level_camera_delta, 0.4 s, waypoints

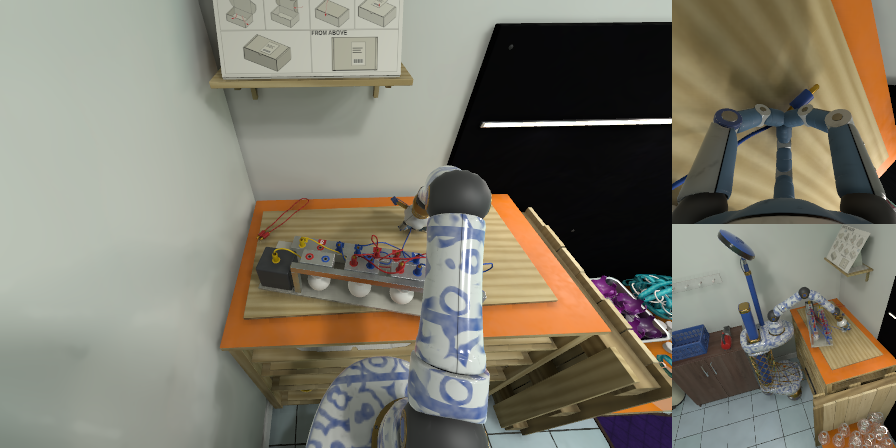R 275 710 681, 5 90 43, 91 -22 36, 0, tips 0 -7 135, 5 4 135, -7 4 136. Base. Head -3 46. Camera 1597, 0 72 70, 100 0 0

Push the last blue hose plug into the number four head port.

R501473499500500500501t500512491i488493489m514492488 B500500500 E500501
